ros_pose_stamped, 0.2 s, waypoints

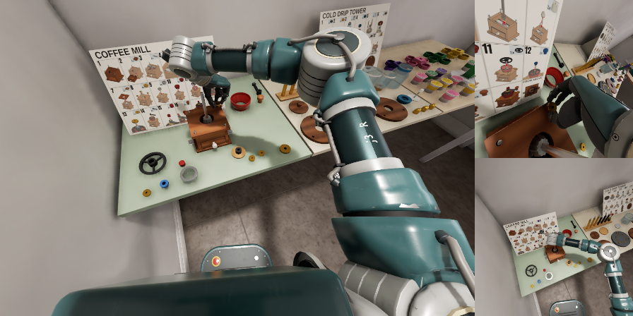R 637 41 122, 0 1 -100, 77 -64 -1, 18, tips 8 27 123, 25 58 125, 1 62 125, -9 41 58, -22 40 53. Base. Camera 125 -6 513, 54 -4 -84, -7 -100 0
pose: {position: {x: 0.6372, y: 0.0409, z: 0.1223}, orientation: {x: -0.906, y: -0.423, z: -0.001, w: 0.007}}
gripper: {position: 0.0175}
thumb: {thumb_x: 0.0078, thumb_y: 0.0275, thumb_z: 0.1235}
index: {index_x: 0.0247, index_y: 0.0579, index_z: 0.1249}
middle: {middle_x: 0.0012, middle_y: 0.0622, middle_z: 0.1249}
ring: {ring_x: -0.0094, ring_y: 0.0406, ring_z: 0.0575}
little: {little_x: -0.0218, little_y: 0.0400, little_z: 0.0525}
base: {forward: 0.0000, left: 0.0000, turn_left: 0.000}

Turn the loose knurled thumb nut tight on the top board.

pose: {position: {x: 0.6373, y: 0.0412, z: 0.1359}, orientation: {x: -0.906, y: -0.424, z: -0.002, w: 0.006}}
gripper: {position: 0.0325}
thumb: {thumb_x: 0.0127, thumb_y: 0.0205, thumb_z: 0.1235}
index: {index_x: 0.0237, index_y: 0.0719, index_z: 0.1249}
middle: {middle_x: 0.0032, middle_y: 0.0712, middle_z: 0.1249}
ring: {ring_x: -0.0092, ring_y: 0.0404, ring_z: 0.0591}
little: {little_x: -0.0218, little_y: 0.0400, little_z: 0.0556}
